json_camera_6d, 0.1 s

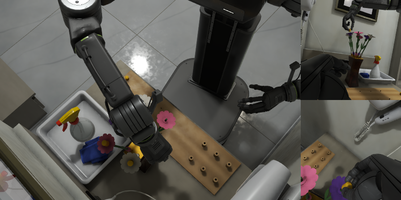R 14 114 824, -14 11 98, 69 72 2, 8, tips 14 32 103, 18 53 104, 3 52 103, -8 34 55, -18 33 50. L 317 -18 1055, -79 -10 60, 55 -56 62, 81, tips 13 11 103, 17 -89 104, 3 -90 106, -11 -90 102, -24 -88 86. Base. Camera 1912, -6 -38 -92
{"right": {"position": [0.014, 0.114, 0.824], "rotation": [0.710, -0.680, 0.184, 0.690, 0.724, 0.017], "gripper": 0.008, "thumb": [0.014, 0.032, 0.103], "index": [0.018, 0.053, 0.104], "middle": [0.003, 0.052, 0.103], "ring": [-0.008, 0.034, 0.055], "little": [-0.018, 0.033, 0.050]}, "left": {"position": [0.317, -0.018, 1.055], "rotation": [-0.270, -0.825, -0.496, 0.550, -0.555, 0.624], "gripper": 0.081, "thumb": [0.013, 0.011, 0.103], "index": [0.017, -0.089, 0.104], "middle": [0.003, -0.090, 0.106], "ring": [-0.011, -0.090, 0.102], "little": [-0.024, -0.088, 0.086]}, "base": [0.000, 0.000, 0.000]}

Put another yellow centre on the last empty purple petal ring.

{"right": {"position": [0.013, 0.115, 0.827], "rotation": [0.710, -0.680, 0.184, 0.690, 0.724, 0.017], "gripper": 0.000, "thumb": [0.014, 0.040, 0.100], "index": [0.018, 0.049, 0.103], "middle": [0.003, 0.048, 0.101], "ring": [-0.008, 0.034, 0.056], "little": [-0.017, 0.033, 0.050]}, "left": {"position": [0.317, -0.018, 1.055], "rotation": [-0.270, -0.825, -0.496, 0.550, -0.555, 0.624], "gripper": 0.081, "thumb": [0.013, 0.011, 0.103], "index": [0.017, -0.089, 0.104], "middle": [0.003, -0.090, 0.106], "ring": [-0.011, -0.090, 0.103], "little": [-0.024, -0.088, 0.086]}, "base": [0.000, 0.000, 0.000]}
